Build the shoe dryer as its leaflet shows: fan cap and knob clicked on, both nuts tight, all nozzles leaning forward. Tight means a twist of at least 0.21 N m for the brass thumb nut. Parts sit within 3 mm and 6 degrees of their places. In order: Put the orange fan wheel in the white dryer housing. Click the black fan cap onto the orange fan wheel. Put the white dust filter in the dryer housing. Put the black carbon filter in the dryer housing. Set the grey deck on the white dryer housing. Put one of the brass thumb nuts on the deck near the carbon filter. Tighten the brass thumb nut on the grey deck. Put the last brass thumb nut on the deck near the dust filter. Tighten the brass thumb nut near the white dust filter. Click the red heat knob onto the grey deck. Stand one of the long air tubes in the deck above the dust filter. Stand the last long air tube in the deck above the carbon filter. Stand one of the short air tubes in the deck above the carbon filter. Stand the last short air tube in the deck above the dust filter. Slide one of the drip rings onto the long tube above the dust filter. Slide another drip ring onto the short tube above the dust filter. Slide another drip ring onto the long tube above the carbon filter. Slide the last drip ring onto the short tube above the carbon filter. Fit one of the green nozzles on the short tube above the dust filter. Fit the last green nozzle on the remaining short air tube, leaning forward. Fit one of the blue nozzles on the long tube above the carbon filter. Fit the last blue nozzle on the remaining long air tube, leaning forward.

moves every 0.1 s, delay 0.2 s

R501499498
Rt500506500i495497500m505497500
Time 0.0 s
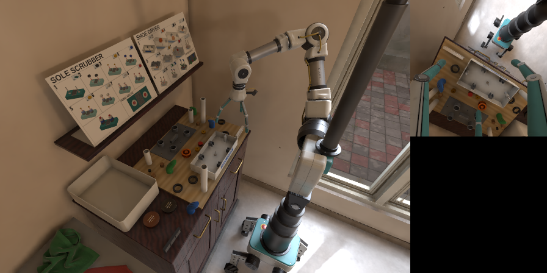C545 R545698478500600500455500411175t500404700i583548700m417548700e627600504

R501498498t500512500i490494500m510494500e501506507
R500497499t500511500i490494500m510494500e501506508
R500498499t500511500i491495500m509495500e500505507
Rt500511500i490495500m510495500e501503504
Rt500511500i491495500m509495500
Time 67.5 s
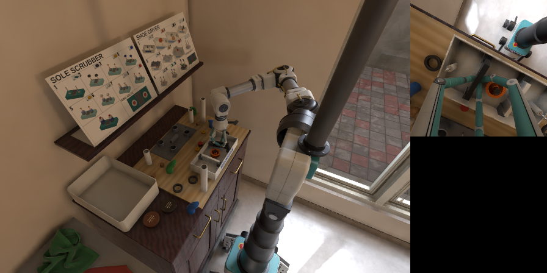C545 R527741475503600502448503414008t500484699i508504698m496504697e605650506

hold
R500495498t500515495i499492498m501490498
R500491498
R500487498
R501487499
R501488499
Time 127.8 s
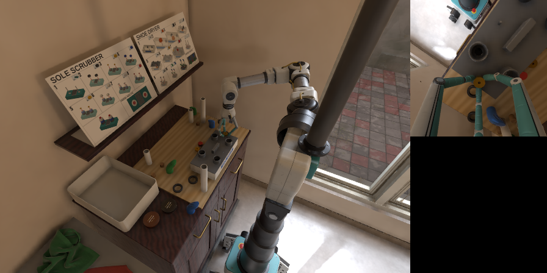C545 R536736492500600501410499543023t500483699i517509699m485509699e622644504

R500498498500565501500
R500498498500565501500
R500498498500565501500
R500498498500565500500e501496501
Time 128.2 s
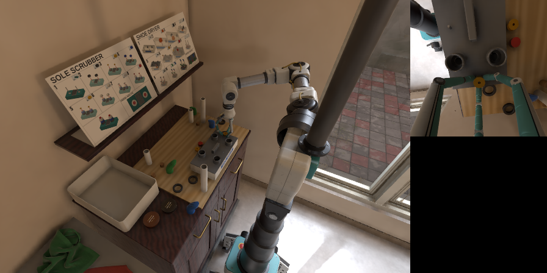C545 R536736492500600501478499598023t500483699i517509699m485509699e622645504

R500498498500566500500
R500497498500566501500
R500498498500565501500i480490493
R500498499500565501500
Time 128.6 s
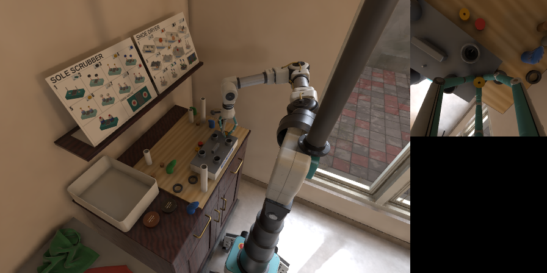C545 R536736492500600501556499583023t500483699i517509699m485509699e622644504

R500498499500565501500
R500498499500565500500m517489493
R500497499500565500500
R500498499500566501500
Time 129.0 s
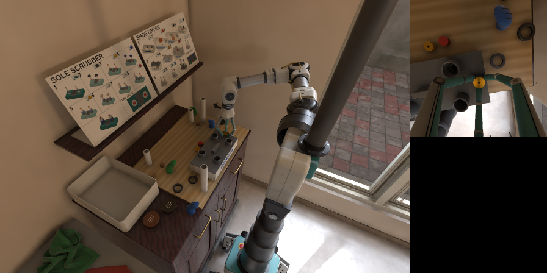C545 R536736492500600501599500516023t500483699i516510699m485509699e622645504

R500498499500566501500
R501497499500565501500
R501497499500565500500t500516495i479488492m519488492
R501498499500565500500t500514496i481489493m518489493
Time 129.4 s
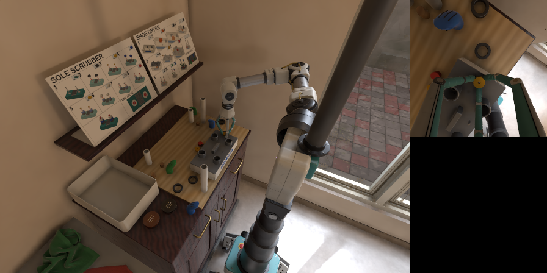C545 R535736492500600501584501447023t500483699i516510699m485509699e622645504

R500498499500565500500e501498500
R501497499500565501500
R501497499500565501500
R501498498500566501500
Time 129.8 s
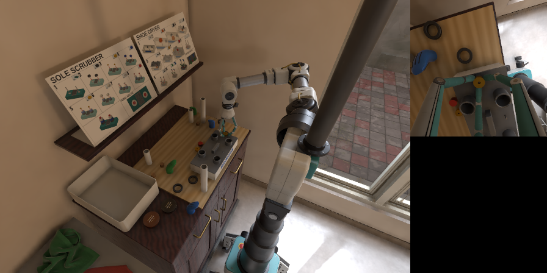C545 R536736492500600501519501402023t500483699i516510699m485509699e622645504

R501497498500566500500
R501497498500565500500t500516495i479488492m519488492
R501498498500562500500t500511497i485492495m513492495
R501498498500544501500t500504499i495497499m505497499
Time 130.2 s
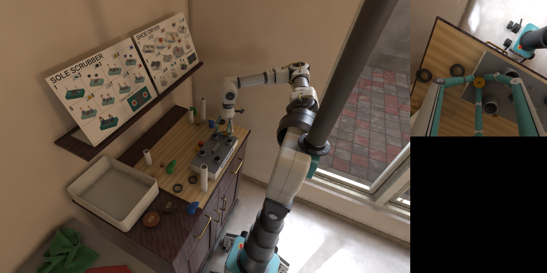C545 R536736492500600501433500426023t500483699i516510699m485509699e622645504

R501498498500525501500t500499500i501500500m499500500
Rt500499500i501501500m499501500
Rt500498500i501501500m499501500
Rt500498500i501501500m498501500
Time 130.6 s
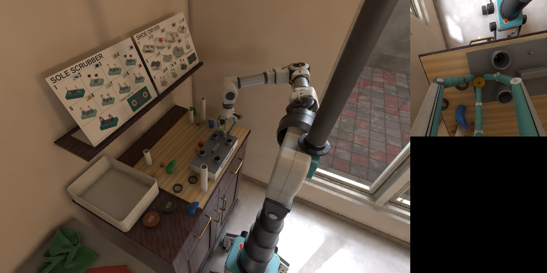C545 R536736492499600501406500466025t500482699i518510700m484510699e622645504

R500499499t500495500i503502500m496502500
hold
Rt500497500
R500499498500484499500m499500500
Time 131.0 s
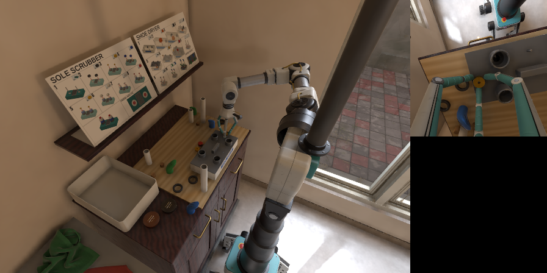C545 R536736492499600501405500468032t500478699i520511700m481512699e622645504

R500499498501462499500
R500499498501444499500e500496501
R499499498500437500500
R499498498500435500500
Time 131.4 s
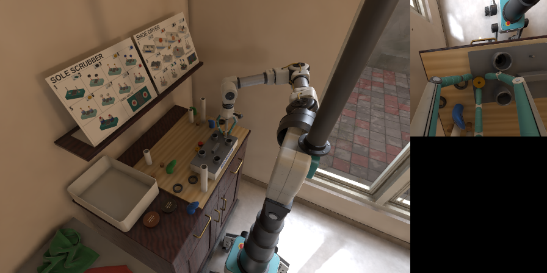C545 R536736492500600501418501443036t500476699i522512700m479512699e622645504

R500498498500435499500
R501498498501435499500
R500499497500435499500
R500499497500435500500
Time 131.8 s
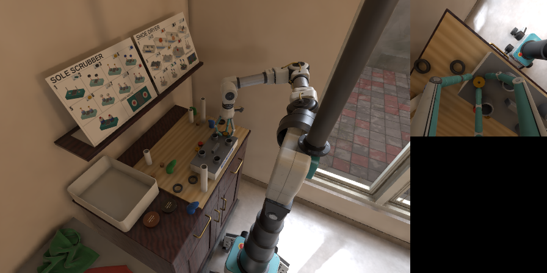C545 R536736492500600501475501403036t500476699i522512700m479512699e622645504

R500499498500435500500
R500498498500434500500
R501498498501434499500
R501499497501435499500
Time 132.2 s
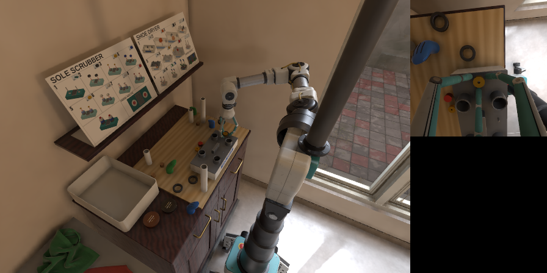C545 R535736492500600501562501421036t500476699i522512700m479512699e622645504

R501499497500435500500
R501499498500435500500
R501498499500435500500e503494500
R501499499500435499500
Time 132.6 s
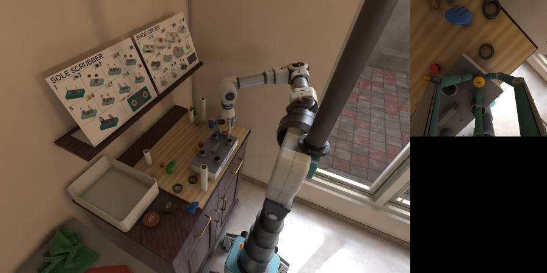C545 R536736492500600501598500481036t500476699i522512700m479512699e622645504

R501498499500435499500
R502499498500435499500
R502499499500435500500
R501499499500435500500
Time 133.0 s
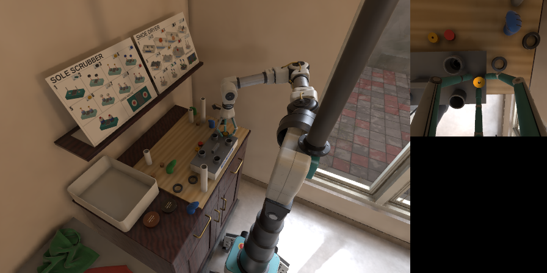C545 R536736492500600501581500559036t500476699i522512700m479512699e621644504

R501499499500435500500
R500498499501435499500
R501498499501435499500
R500498499500435499500
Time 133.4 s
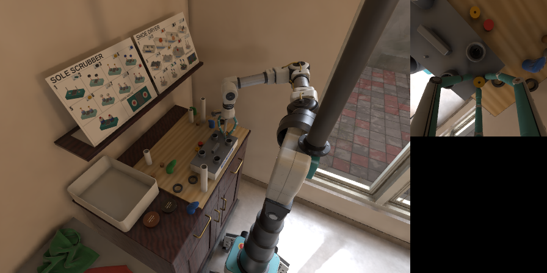C545 R536736492500600501502499600036t500476699i522512700m479512699e622644504

R500499500500435499500
R500499500500435500500
R500499499500435500500t500501500i498499500m501499500
R500499498500449500500t500505500i495497500m504497500
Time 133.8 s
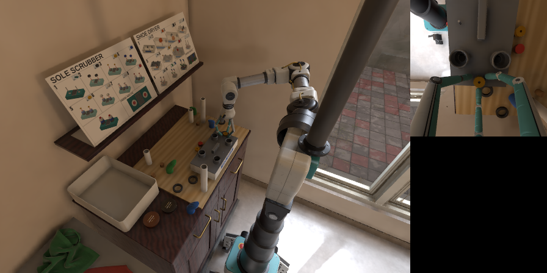C545 R536736492500600501436499577036t500476699i522512700m479512699e622644504

R500499498500470499500
R500499499500487499500t500505500i495497500m504498500
Rt500501500i498499499m501500500
Rt500506498i491495496m508496497
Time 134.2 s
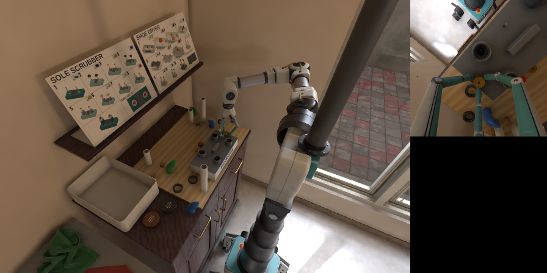C545 R536736492500600501403499523028t500480699i518510700m482510699e622645504

Rt500509497i486492495m512493496
Rt500509497i486492495m512493496
R501498498501501501500t500511497i482490494m515491495
R501498498501516501500t500513495i479488492m517490493
R501498498500537501500
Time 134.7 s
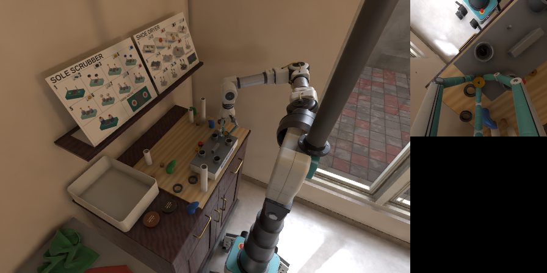C545 R536736492500600501402500519024t500482699i517510699m485509699e622645504

R501498498500553500500t500513496e501495501
R500498498500560500500
R500498498500561500500
R500498498500562501500
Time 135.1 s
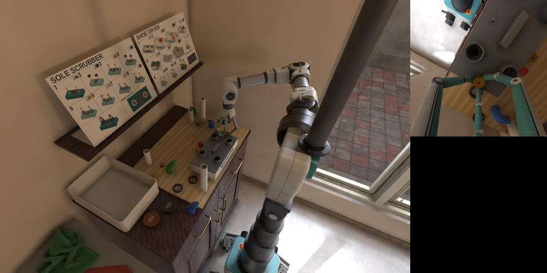C545 R536736492500600501415499553023t500483698i517509699m485509699e622644504

R501498498500562501500
R501498498500562501500i480490493
R500498498500562501500
R500498498500562501500
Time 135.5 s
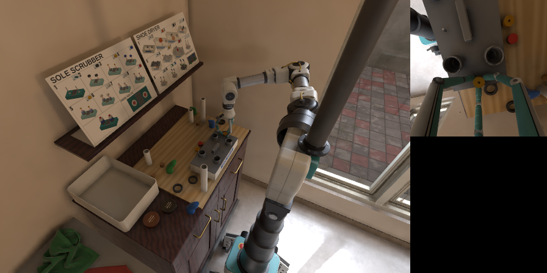C545 R536736492500600501486499599023t500482698i517509699m485509699e622644504

R500498498500562501500
R500498498500562501500
R500498498500562500500
R500498499500562500500
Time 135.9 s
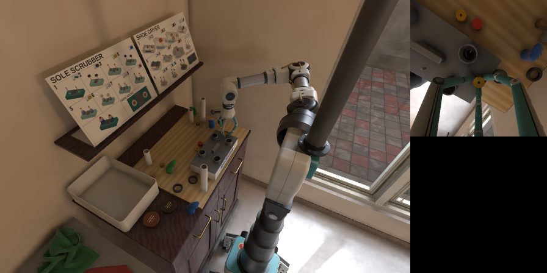C545 R536736492500600501559500580023t500482698i516509699m485509699e622644504

R500498499500562500500
R500498499500562501500
R500498499500562501500
R500498499500562501500
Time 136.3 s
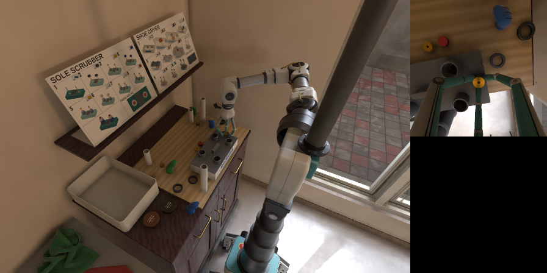C545 R536736492500600501599500516023t500482699i516509699m485508699e622645504

R500498499500562500500e501498500
R500497499500562500500
R500497499500562500500
R500498499501561501500t500512496i483490493m516492494
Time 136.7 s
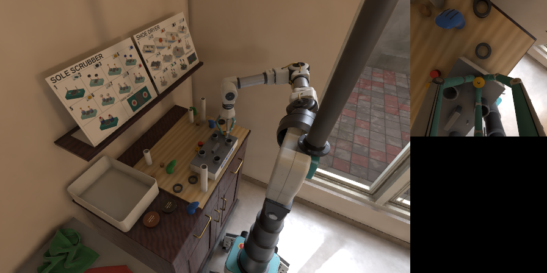C545 R536736492500600500581500442023t500483698i516510699m484509699e622645504

R501498499501548500500t500505499i492495498m507496498
R501498499500529500500t500499500i500500501m500499500
R500498499500512500500t500499500i501501500m499500500
Rt500498500m499500500
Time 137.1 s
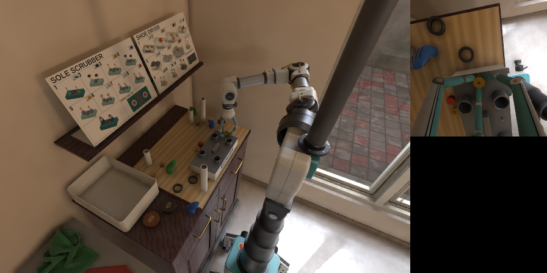C545 R536736492500600501527501404024t500482699i517510700m484509699e622645504

Rt500498500i501501499m499500500
Rt500497500i502502500m497501500
hold
Rt500498500i502501500
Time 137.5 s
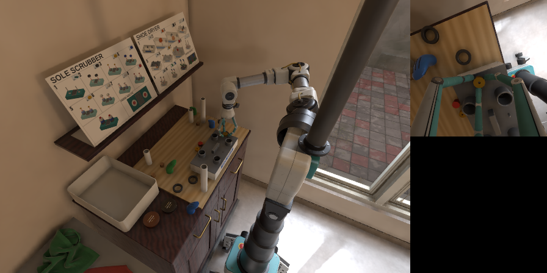C545 R536736492500600501521501402029t500480699i519511700m482510699e622645504

R501499498500486500500t500498501m499501500
R501499498500465500500m499501500
R501499497500449500500t500498500i501500500
R500499497500443499500t500499500
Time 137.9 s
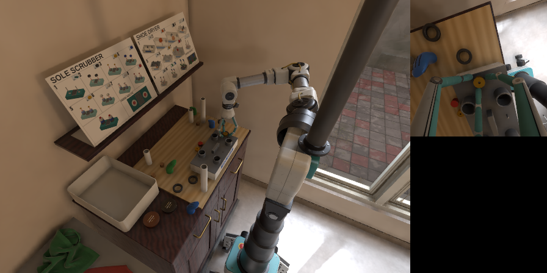C545 R536736492500600501530501405035t500476699i521513700m479512699e622645504

R500499497500442499500
R500499498500441500500e501497500
R501499498500441500500
R501498498501442500500t500501500i499499500m501500500
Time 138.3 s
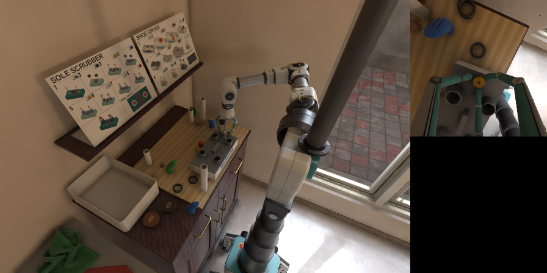C545 R536736492500600500589500455037t500475700i521513700m479512699e621645504

R502498498501455500500t500505500i495497500m504498500
R501498499500473500500t500505500
R501499499500488500500t500505500i495497500m504498500
Rt500505500i499499500m504498500
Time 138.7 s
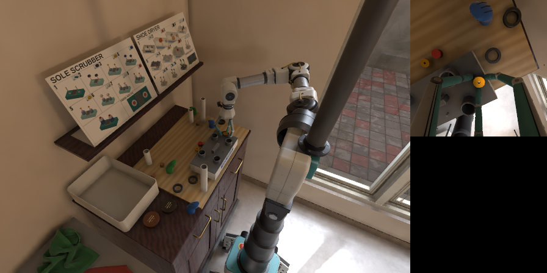C545 R536736492500600501599500512029t500479700i518511700m482511699e622645504

Rt500505499i494496498m505497499
Rt500509497i487492495m511494496
Rt500514494i481488492m517490493
Rt500515494i479487491m519489492
R500498498500510500500t500516494i479486491m520489492
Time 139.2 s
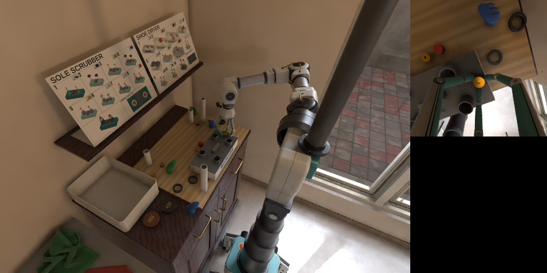C545 R536736492499600501599500515024t500482699i516510699m484509699e622645504

R500498499500525500500
R500498499500536500500
R500498498500540500500i478488491
R500498499500539501500i477489491m518487492
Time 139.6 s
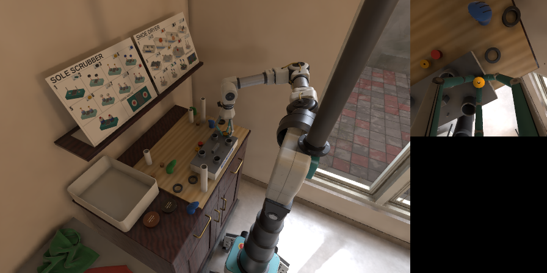C545 R536736492500600501600500497023t500482698i517508699m486510699e622645504

R500498499500536501500
R501498499500534500500
R500498498500533500500
R500498498500533500500
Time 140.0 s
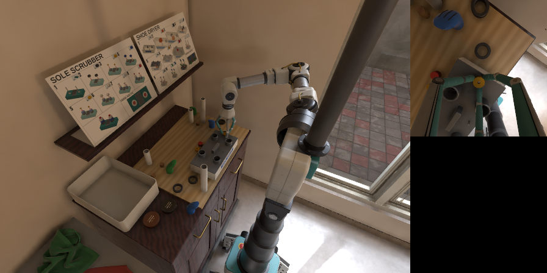C545 R536736492499600501587501451023t500483698i516508699m486510699e622645504

R500498499500533501500i477490491m517486492
R500498499500532501500e502496500
R500498499500532500500
R500498499500533500500
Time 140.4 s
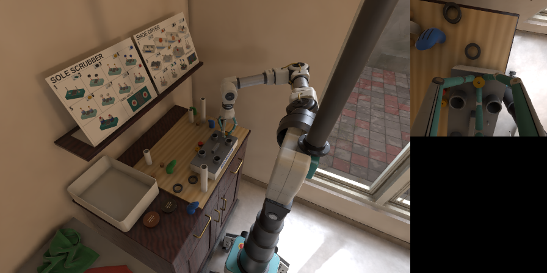C545 R536736492499600501556501417023t500483698i516509699m486510699e622645504

R500498499500533500500i475490491m518484492
R501498499500533500500t500518494i472488489m521482490
R501498499501533500500t500520493i469487487m524480488
R500498499501533500500t500522492i467487485m525478486
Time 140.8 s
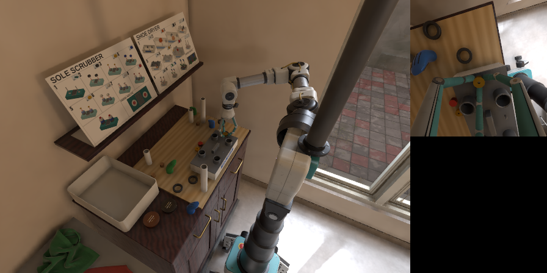C545 R536736492500600500524500403023t500483698i516508699m486510699e622645504

R500498498500533501500i466488486m525477487
R500498498500527501500i466489486m524476487
R501498499500520501500i465490486m523475487
R500499498500500500500
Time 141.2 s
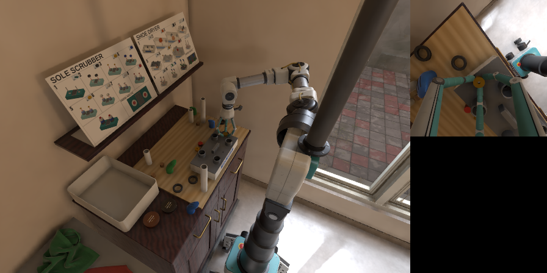C545 R536736492500600501483501401022t500483698i517506699m487512698e621645504

Ri463493486m521473487
hold
hold
Ri464493485m522473486
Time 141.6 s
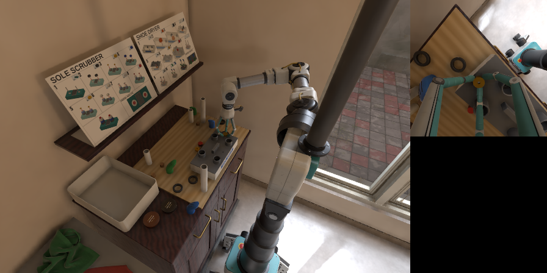C545 R536736492500600501479501402022t500483698i517506699m487511698e622645504

hold
R500498499500503500500t501522492i463494485
R500498498500507500500
R499498498500511500500
R499499498500513500500
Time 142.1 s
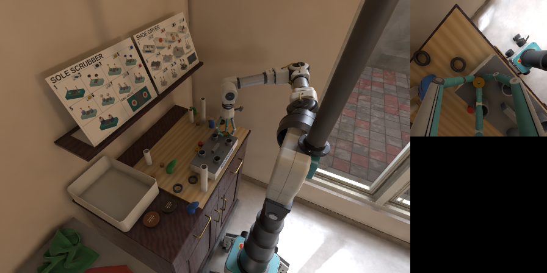C545 R536736492500600501477501403022t500483698i516508699m486510698e622645504

R500499499500497500500
hold
hold
hold
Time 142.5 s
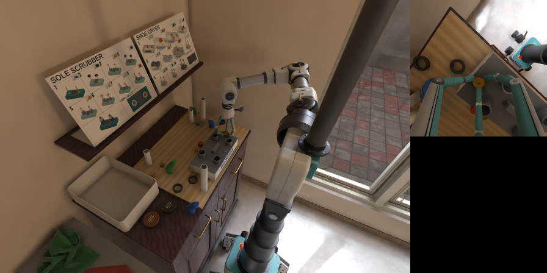C545 R536736492500600500476500403022t500483698i514510699m485509698e622645504

Rt501521493i467489486
Rt500513496i479493493m516485493
Rt500502499i496499499m503498499
Rt500499500i501500500m499501500
Rt500499500i501501500
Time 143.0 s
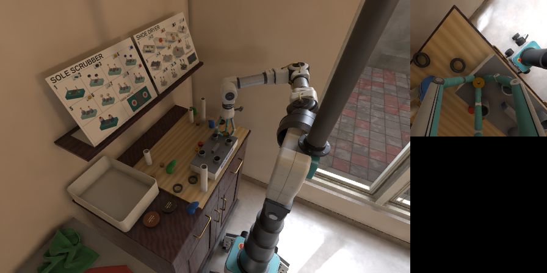C545 R536736492500600500477500403023t500483698i514511699m484508699e622645504

Rt500498500i500501500m498500500
Rt500498500i501502500m498500500
Rt500498500i501502499m497501500
Rm498501500
R501498498t500499500i502501500
Rt500498501i503500501m499501501
